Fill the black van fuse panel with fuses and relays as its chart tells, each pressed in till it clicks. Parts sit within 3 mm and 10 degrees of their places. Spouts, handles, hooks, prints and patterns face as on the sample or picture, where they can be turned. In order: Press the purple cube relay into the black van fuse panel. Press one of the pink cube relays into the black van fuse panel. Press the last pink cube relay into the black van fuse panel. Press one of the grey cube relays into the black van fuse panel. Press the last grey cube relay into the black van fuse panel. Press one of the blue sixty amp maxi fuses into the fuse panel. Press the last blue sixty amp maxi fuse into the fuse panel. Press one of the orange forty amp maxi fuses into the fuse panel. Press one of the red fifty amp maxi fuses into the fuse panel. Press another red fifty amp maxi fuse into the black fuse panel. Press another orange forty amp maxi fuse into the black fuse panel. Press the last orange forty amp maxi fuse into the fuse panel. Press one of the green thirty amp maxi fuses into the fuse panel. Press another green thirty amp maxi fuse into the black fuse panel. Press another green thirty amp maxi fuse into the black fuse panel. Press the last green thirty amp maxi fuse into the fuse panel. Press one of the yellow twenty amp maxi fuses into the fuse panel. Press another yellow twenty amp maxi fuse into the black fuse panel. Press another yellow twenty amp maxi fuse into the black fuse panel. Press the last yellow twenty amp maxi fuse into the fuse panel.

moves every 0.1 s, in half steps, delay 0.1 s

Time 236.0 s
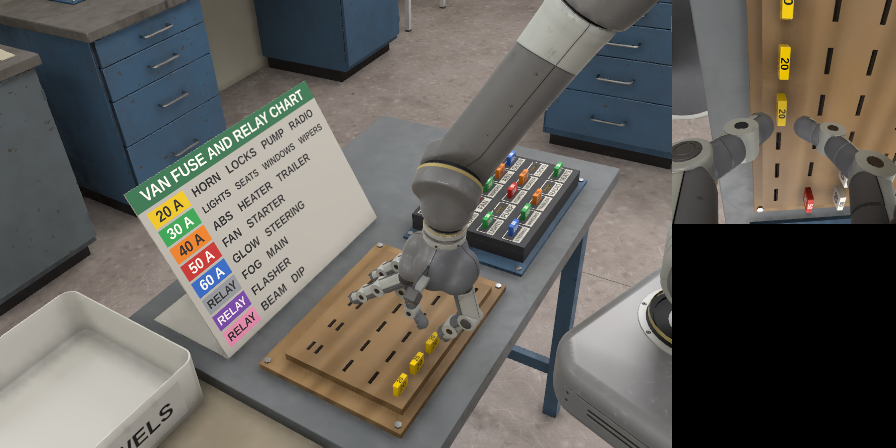C535 R520689440492599506418490557017t500479676i530625657m500519678r470624657e578539416

R500520500
hold
R502500501
hold
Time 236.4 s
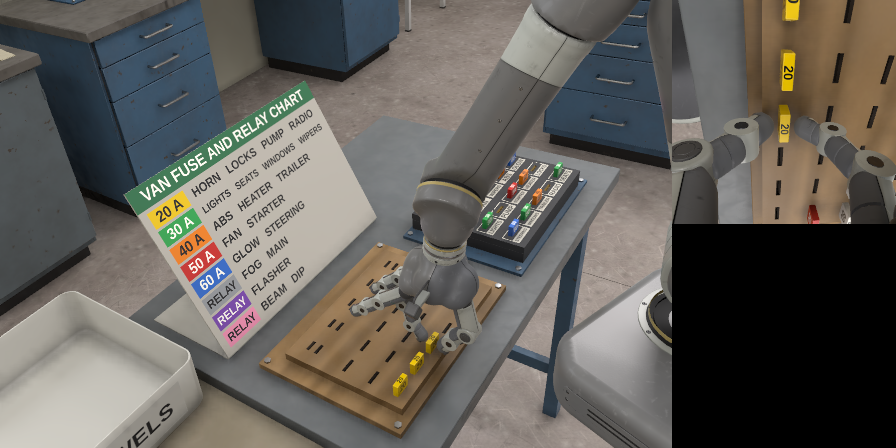C535 R520692440492599506418490557017t500479676i530625657m500519678r470624657e576540417

hold
Rt500504500m500495500
hold
Rt500505500
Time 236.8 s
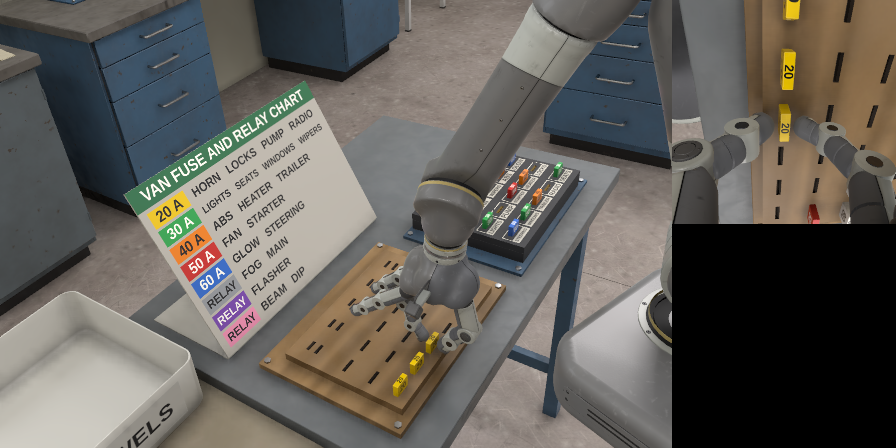C535 R520692440491599506418490557012t500481676i530625657m500516678r470624657e576540417

Rt500505500m500495500
Rt500504500m500495500
Rt500505500m500495500
Rt500506497m500490495r500499501
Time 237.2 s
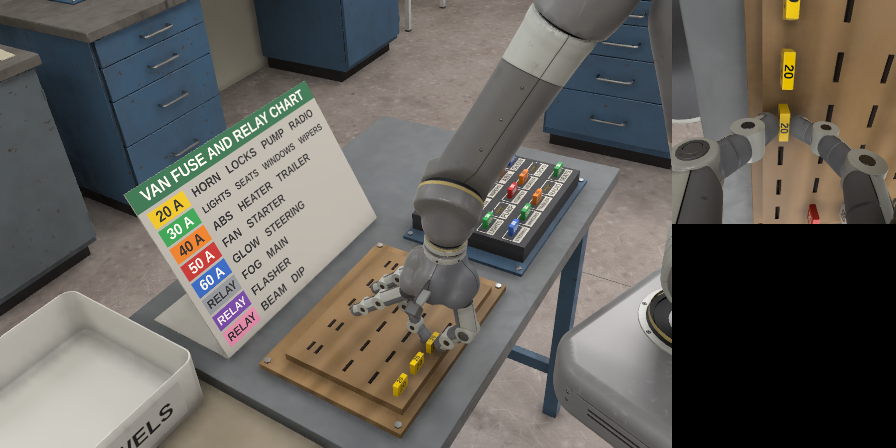C535 R520692440491599506418490557006t500484676i530625657m500513679r470624657e576540417

Rt500519490i500496503m500470483r500494505
Rt500531482i500493506m500454468r500493506
Rt500533480i500493506m500452465r500492506
R500492500i500492506m500451465r500492506
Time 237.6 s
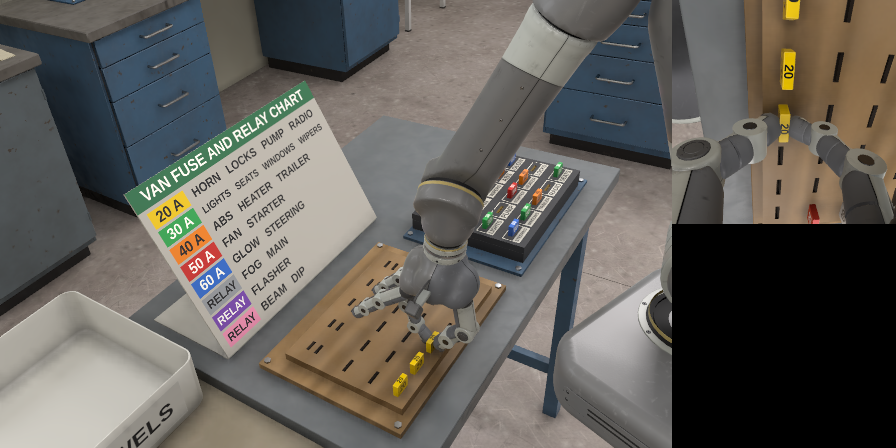C535 R520692440491599506418490557002t500487675i530619662m500512677r470618662e576540417

R500478500t500532481i500492506r500492506
R501458503i500492506r500492505
R504434508i500492505r500492505
R514428526i500492505r500492505
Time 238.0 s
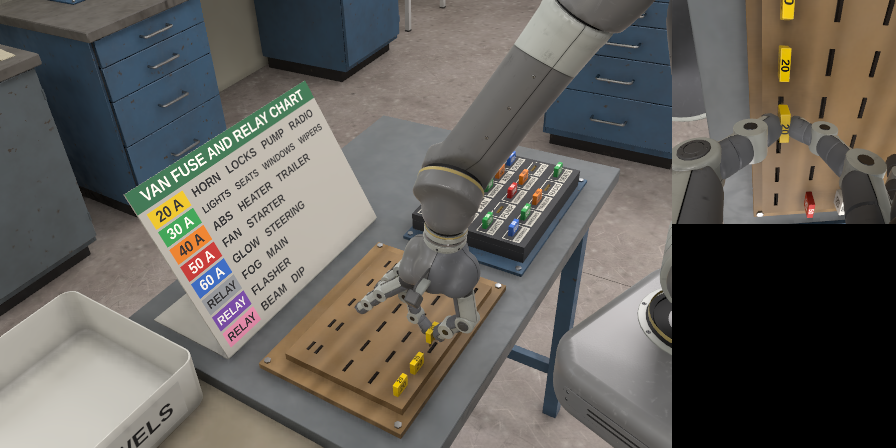C535 R521683441491599506418489557001t500487674i530610669m500512677r470608669e585538413

R528440557i500493504r500492505
R539464580i500493504r500492505
R544486590i500494503r500492504
R544496595
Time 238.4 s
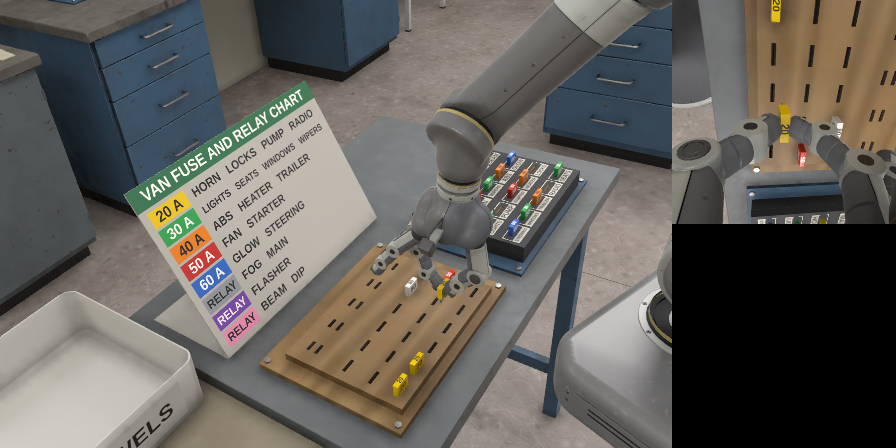C535 R529674457491599505418489557001t500487674i530601674m500512677r470599674e593537412

R546500596i500496502
R546502596i500496502r500497501
R546500596
R547500594
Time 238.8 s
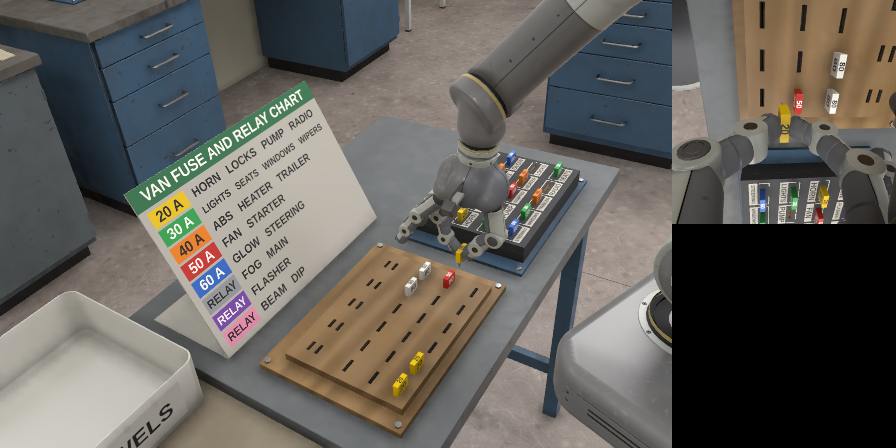C535 R539674478491599505418490557001t500487674i530597676m500512677r470595676e590538418

R547500594
R547500594
R546500596
R546500596
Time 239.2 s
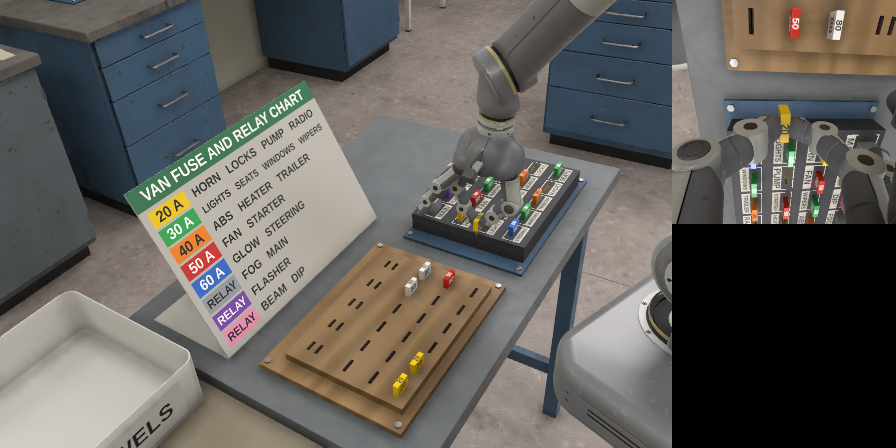C535 R550674499491599505418490557001t500487674i530596676m500512677r470594676e586540428

R547500594
R546502591
R543506586
R534518570
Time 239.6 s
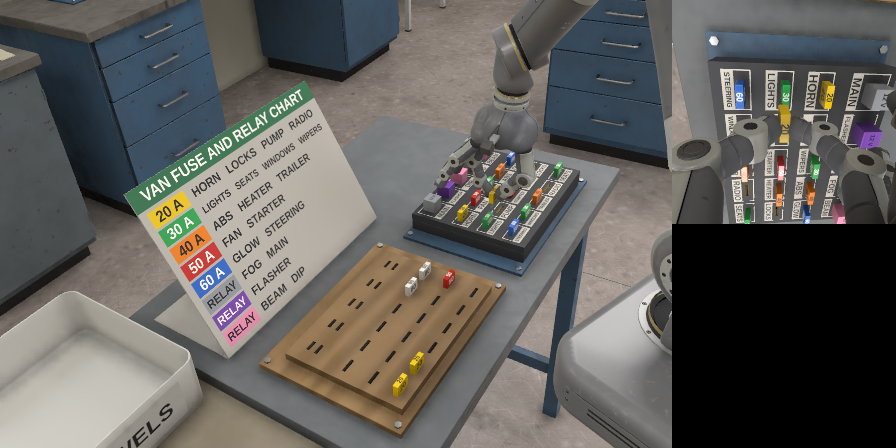C535 R560675519491599505418490557001t500487674i530596676m500512677r470594676e584544440

R520536544e482522543
R510540521
R502532505
R502518501
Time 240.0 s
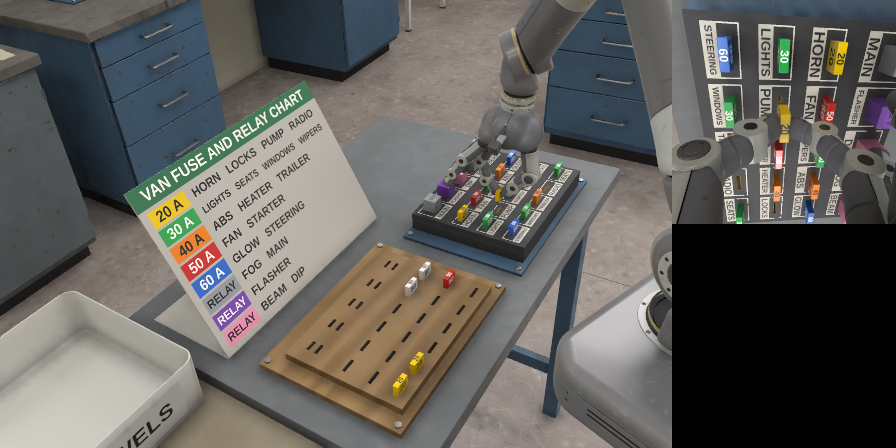C535 R563682525491599505418490557001t500487674i530596676m500512677r470594676e581548448

hold
hold
R499500497
hold
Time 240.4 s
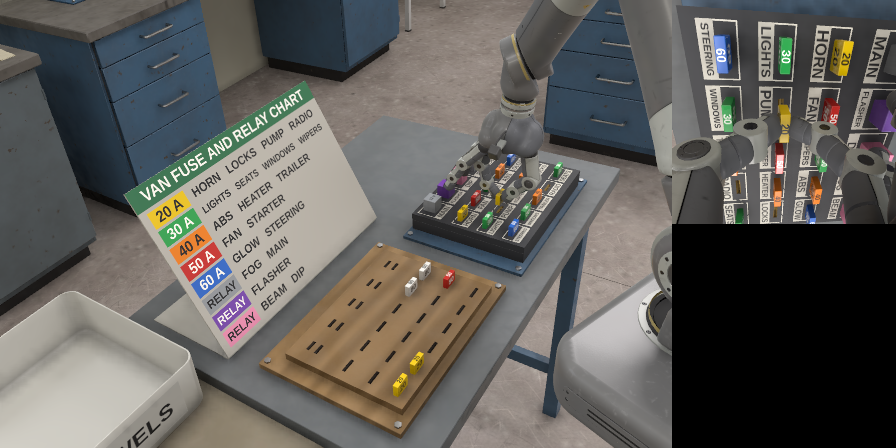C535 R563683525491599506418490557001t500487674i530596676m500512677r470594676e581548448

R500502500
R500508500
R500514500
R500518500
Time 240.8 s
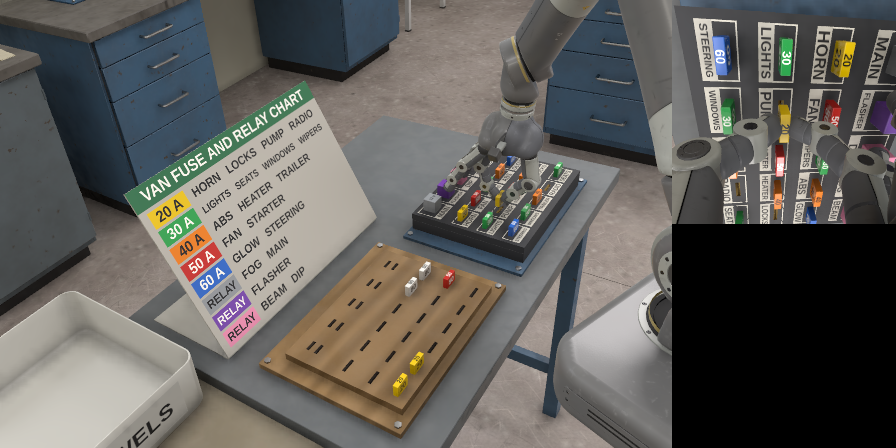C535 R563685525491599506418490557001t500487674i530596676m500512677r470594676e581549449

R500522500
R501526498
R501530498
R501538498
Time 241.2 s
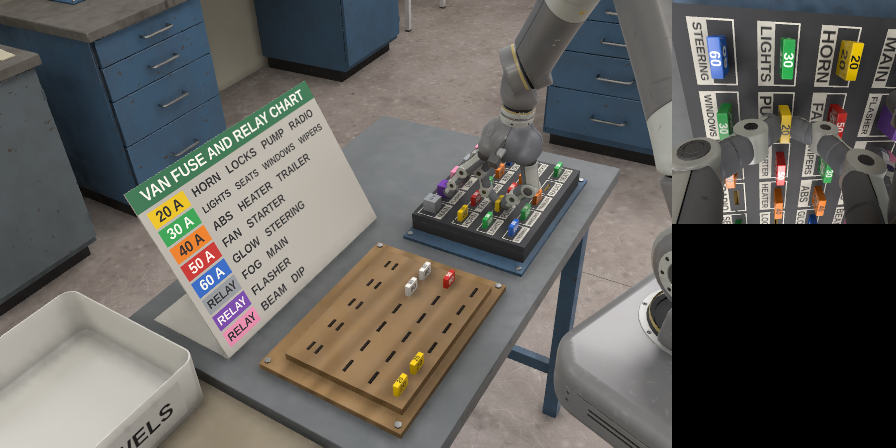C535 R563688525491599506418489557001t500488674i530596676m500512677r470594676e580550452

R500534500
R500534500
R498526499
R498510499
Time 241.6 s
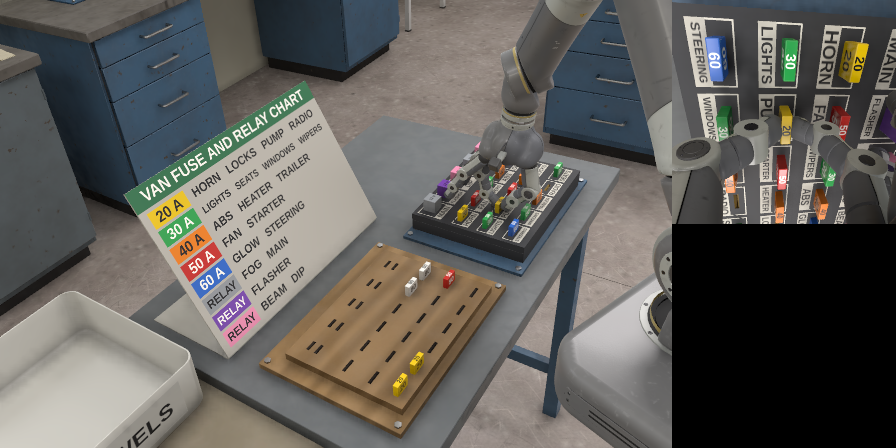C535 R563689525491599507418489557001t500488673i530596676m500512676r470594676e580550452

R500502500
R500496500
R500494500
hold
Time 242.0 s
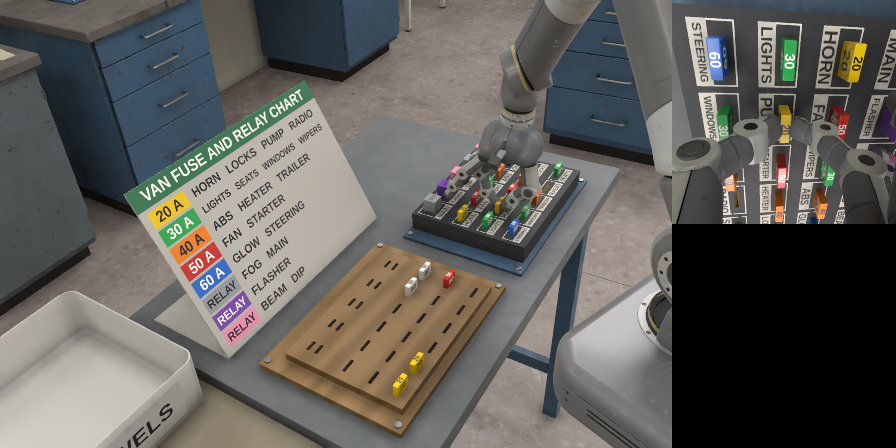C535 R563688525491599506418490557001t500487674i530596676m500512677r470594676e580550451

hold
R500500500
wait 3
Rt500520490i500499500m500468482
Rt500504499i500499500m500494498
Rt500499500i500501500m500501500
Rt500498500i500501500m500502500
Rt500497499m500502499
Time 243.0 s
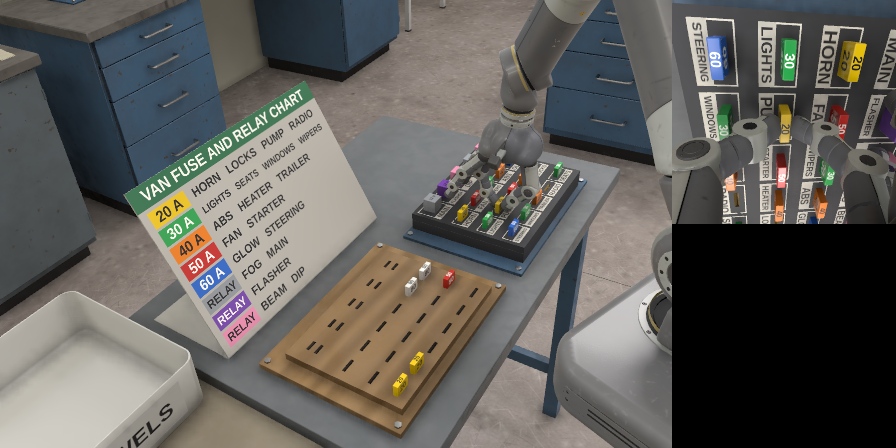C535 R563688525491599506418490557005t500485675i530596676m500514678r470594676e580550451

Rt500497499m500502499
Rt500497500m500502500
Rt500498500
R500494500t500498501i500514492m500503501r500514492
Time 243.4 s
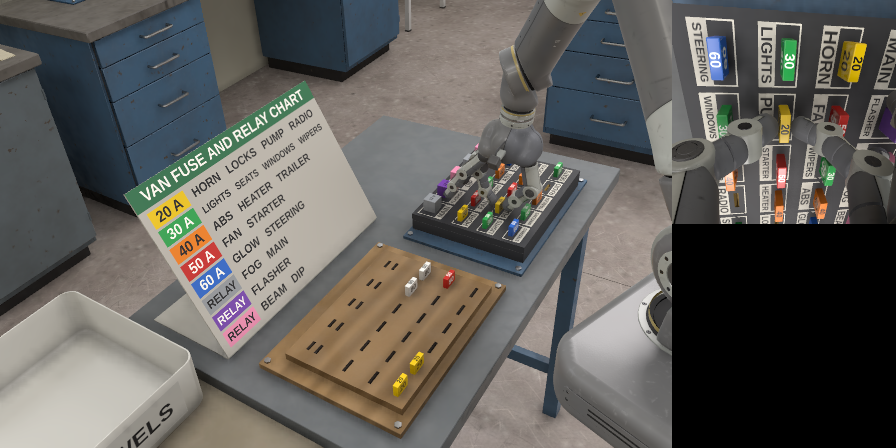C535 R563688525491599506418490557011t500482674i530596676m500516677r470594676e580550451

R500480500t500497502i500520487r500520489
R496462492i500520487r500522487
R489448477t500497501i500515489r500514490
R478448456i500510492m500501500r500512491
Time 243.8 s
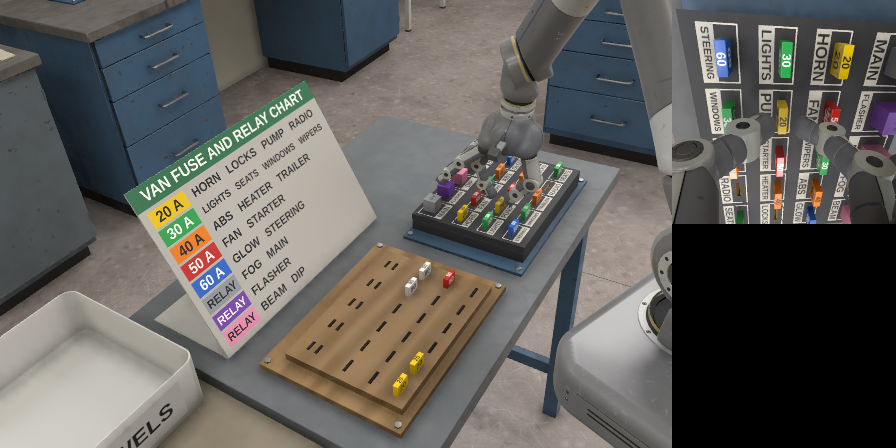C535 R562681523491599506418489557016t500480676i530617663m500519678r470616664e582547445

R464468429i500507494
R456490411r500506495
R451500408i500503498
R451502406r500501499
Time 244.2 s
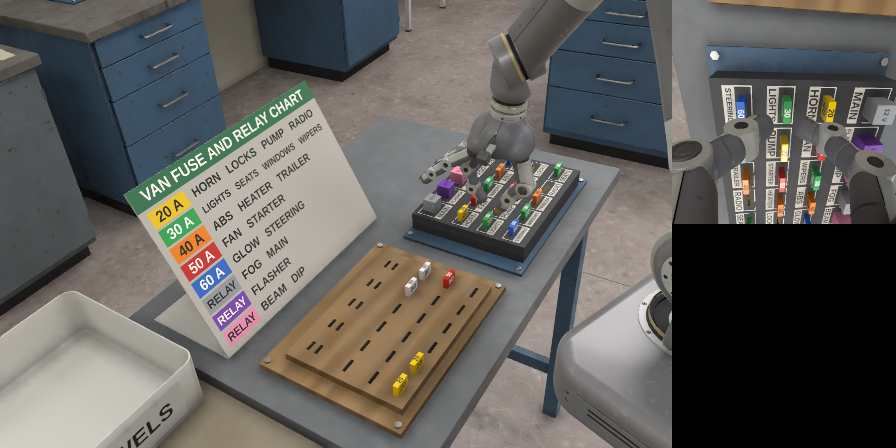C535 R553676505491599506418489557017t500478676i530624657m500519678r470623658e584541432

R453502406
R451502406
R453502408
R453500408
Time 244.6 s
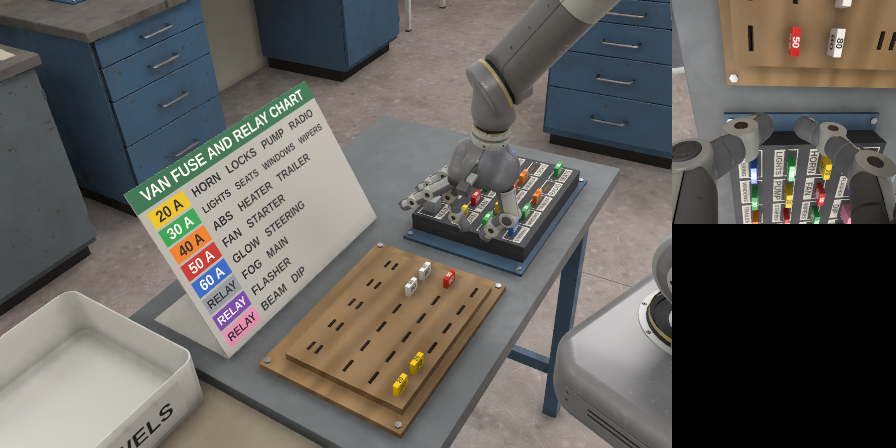C535 R542677484492599506418489557018t500478676i530625657m500519678r470625657e587539422

R453500408
R451502406
R451502406
R453500406
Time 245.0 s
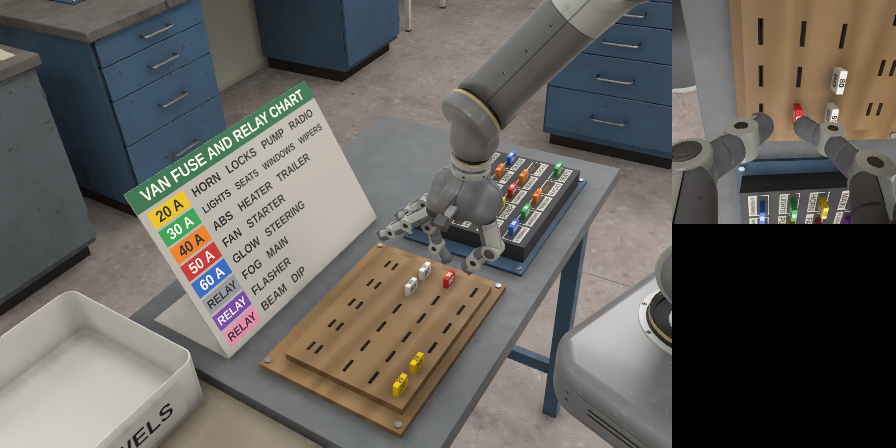C535 R531677464492599507418490557018t500478676i530625657m500519678r470625657e589537415

R453500408
R453502408
R453504408
R454512411
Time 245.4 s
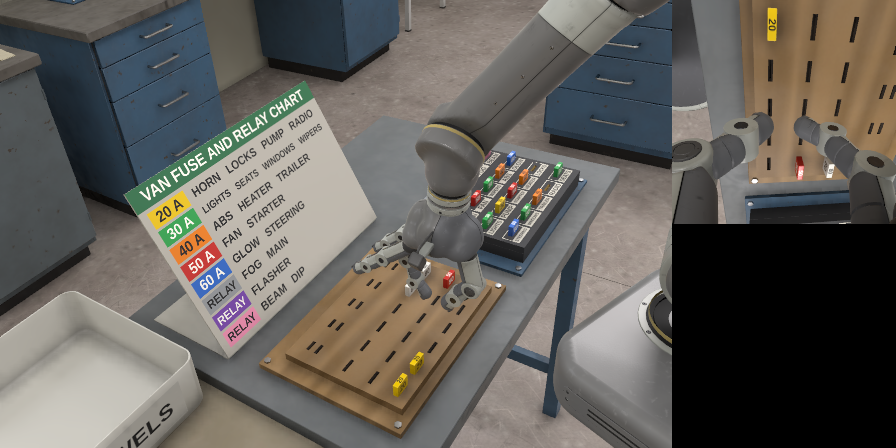C535 R520677443492599507418490557018t500478676i530625657m500519678r470625657e588537411

R460530422
R470546442
R485554471
R495552490
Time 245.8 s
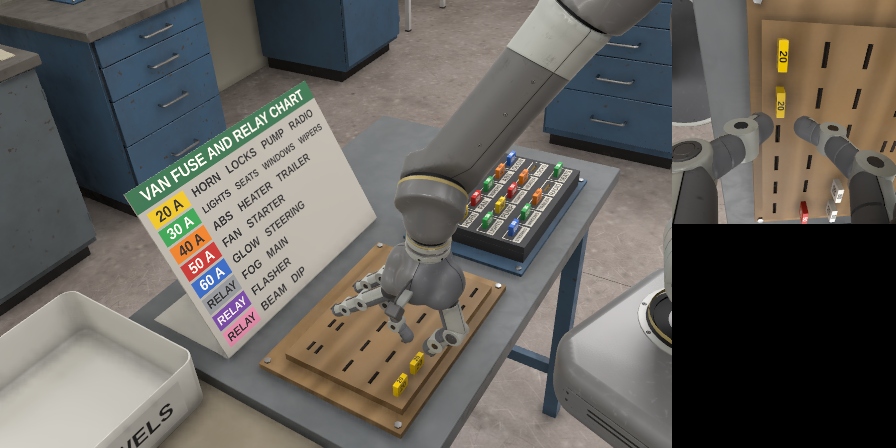C535 R513686430492599506418490557018t500478676i530625657m500519678r470625657e578539413

R500538500
R502522501
R502508501
hold
